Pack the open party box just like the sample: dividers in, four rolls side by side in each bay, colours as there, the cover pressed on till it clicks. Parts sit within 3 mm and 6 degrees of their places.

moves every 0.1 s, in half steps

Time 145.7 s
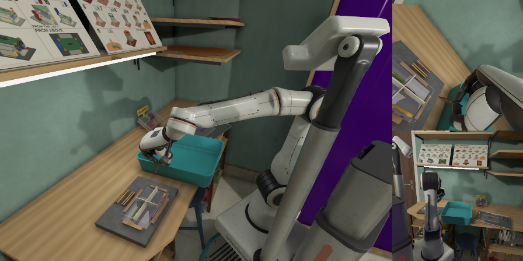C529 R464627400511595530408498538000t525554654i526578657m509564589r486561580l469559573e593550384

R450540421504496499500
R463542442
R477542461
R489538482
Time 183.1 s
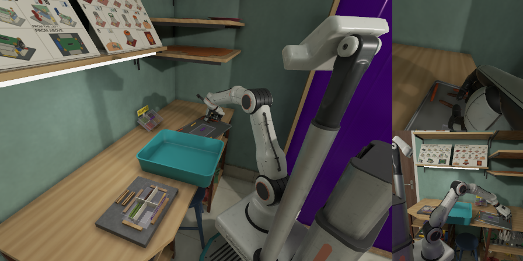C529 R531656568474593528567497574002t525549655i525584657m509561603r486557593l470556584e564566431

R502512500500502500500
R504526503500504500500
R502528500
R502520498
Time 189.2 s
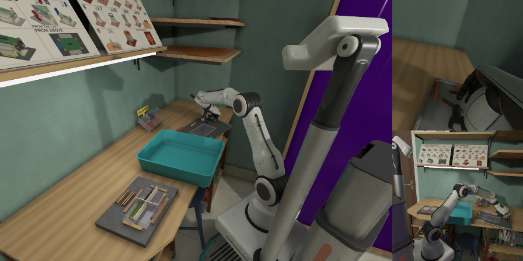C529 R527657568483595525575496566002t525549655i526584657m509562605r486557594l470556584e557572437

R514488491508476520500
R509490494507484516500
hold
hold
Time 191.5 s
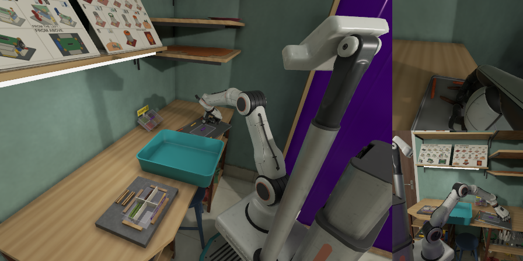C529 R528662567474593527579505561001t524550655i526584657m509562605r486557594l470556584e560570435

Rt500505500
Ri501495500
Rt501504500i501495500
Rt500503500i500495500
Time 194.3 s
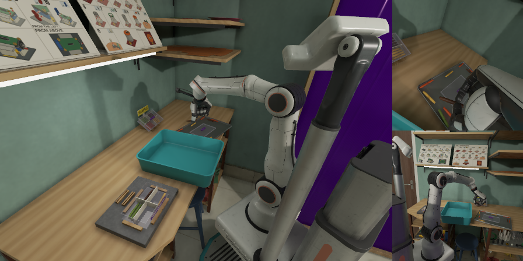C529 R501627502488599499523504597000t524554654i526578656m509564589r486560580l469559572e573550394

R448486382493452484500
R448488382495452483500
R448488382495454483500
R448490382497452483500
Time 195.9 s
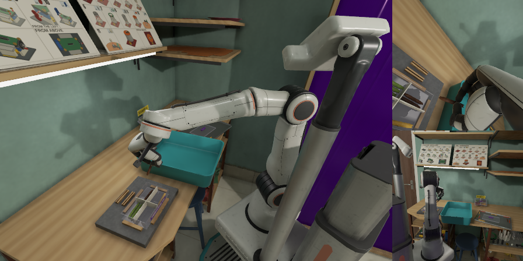C529 R457627399525592531414506550000t524554654i526578656m509564589r486560580l469559572e575549382

R469544420502480498500
R478544445
R488542467
R495536485
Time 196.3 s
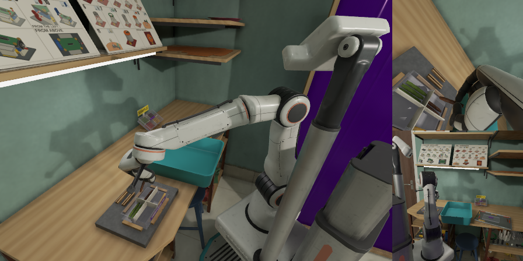C529 R453637388523591533411506545000t524554654i526578656m509564589r486560580l469559572e568550379

R499522494
hold
hold
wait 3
R502500502
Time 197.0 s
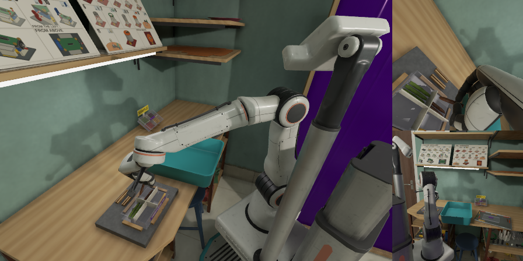C529 R453639387523592533411506545000t524554654i526578656m509564589r486560580l469559572e567551379

hold
R502498502
hold
hold
R502516498500498500500
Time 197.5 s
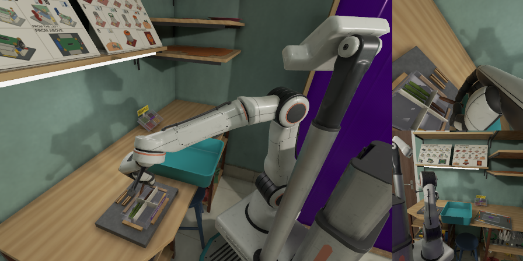C529 R453639388523592532411506545000t524554654i526578656m509564589r486560580l469559572e567550379

R503534496498498498500
R501538496
R500530498
R500518498
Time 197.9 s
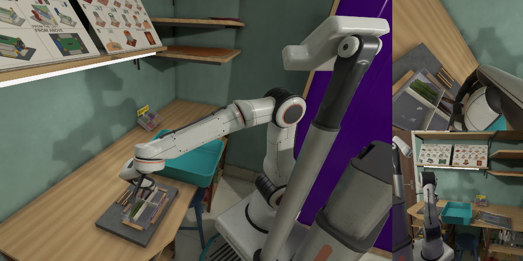C529 R452646387524592532411508544000t524554654i526578656m509564589r486560580l469559572e565551379

R502508498t501505498i501497499r500501499
R502502500t500502499i500499499
Rt500499500i500501500r500499500
Rt500498500i500501500r500499500
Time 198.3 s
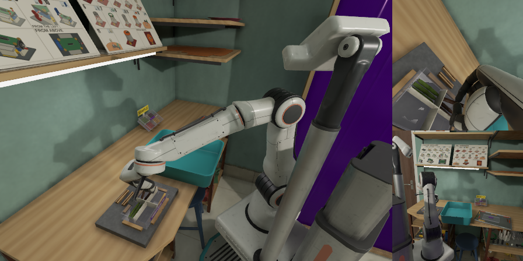C529 R452647387524592532411508544000t524554654i526579656m509564589r486561580l469559572e564551379

Rt500497500i500502500
Rt500496500i499505500m500499503r500499502l500499502
Rm500498509r500498506l500498505
Rm500497511r500499505l501497505
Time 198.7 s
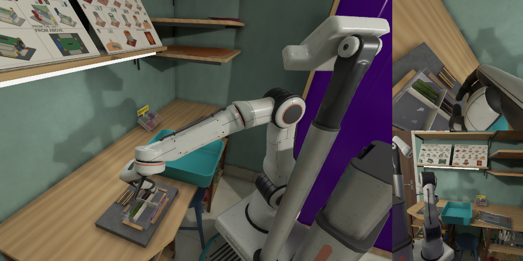C529 R452647387524592532411508544002t524550654i525583657m509563593r486559583l469558574e564551379

Rm500497507r500499509l501499505
Rm500498505l501499503
Rm500500503r500499506l500500502
Rm500500503l500500502
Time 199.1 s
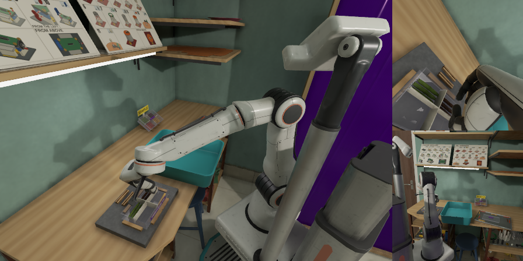C529 R452647387524592532411508544001t524549654i525584657m509560602r486557592l469556580e564551379

Rm499501502r500500502l500500502
R502496500m499501502l501500502
R504484503m500501502l501500502
R505470507m500501502l500500503
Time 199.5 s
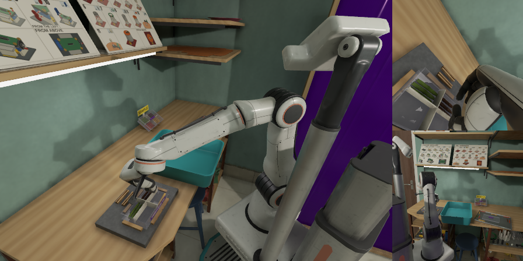C529 R453645387524592532411508544002t524549654i525584657m509561604r486557594l470556583e565551379

R510454520500504502500l500500502
R517444536497508504500m500501501
R527440560497512504500
R537442583497516504500
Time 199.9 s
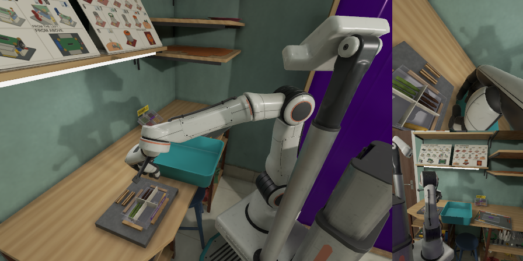C529 R457634397523593529414506550002t524549654i525584657m509561605r486557594l469556584e572550381

R547450603497522505500
R553460614496526507500
R558474621496528507500
R557484623498530508500
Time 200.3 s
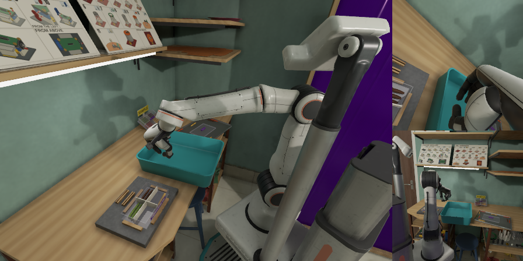C529 R469626422522595520425504566002t524549654i525584657m509561605r486557594l469556584e584549383

R557494623498532508500
R557500623500532508500
R558504621502532509500
R558504621502534511500
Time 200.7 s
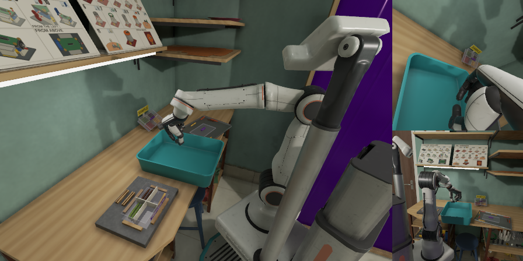C529 R481626448520597513443501582002t524549654i525584657m509561605r486557594l469556584e588549381

R557506623502534511500
R559506624502534511500
R559508624504536511500
R558506621506536511500
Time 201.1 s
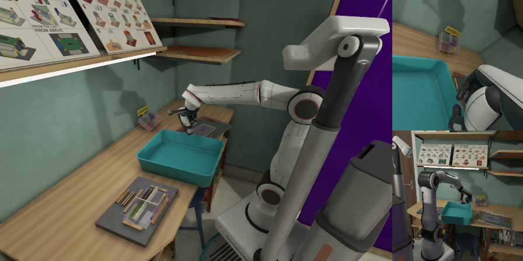C529 R493628475513599507467498594002t524549654i525584657m509561605r486557594l469556584e585549381

R558508621506534509500
R559508624508536510500
R559510622508536510500
R559510622508536510500
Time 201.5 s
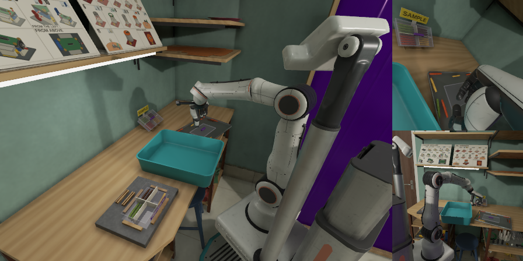C529 R506630501507600507493494600002t524549654i525584657m509561605r486557594l469556584e578549387

R559510622509534508500
R558510621511534508500
R556512619511534508500
R558514620511532506500
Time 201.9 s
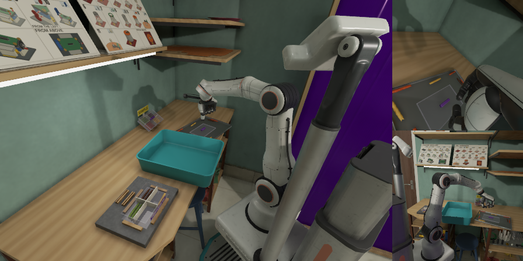C529 R519632528502599510519490598002t524549654i525584657m509561605r486557594l469556584e571552400

R556520619511530506500
R556526617511530506500
R554534617511530506500
R553540612511528504500
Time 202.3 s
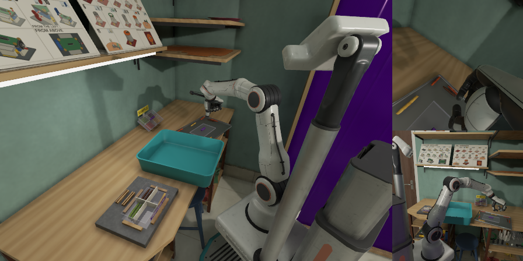C529 R531638554500599514540487591002t524549654i525584657m509561605r486557594l469556584e565558418

R548548599512524502500
R542552588510520502500
R532552567508514502500
R521550549508510502500
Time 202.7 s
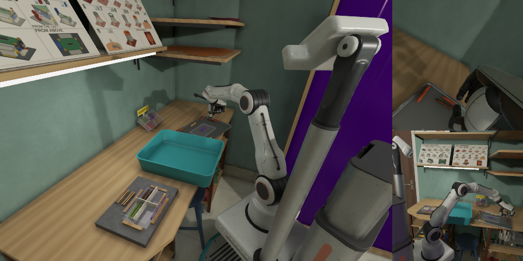C529 R539649571500598518552485584002t524549654i525584657m509561605r486557594l469556584e562568434

R511542527506506501500
R506534511
R500518502
R498504500
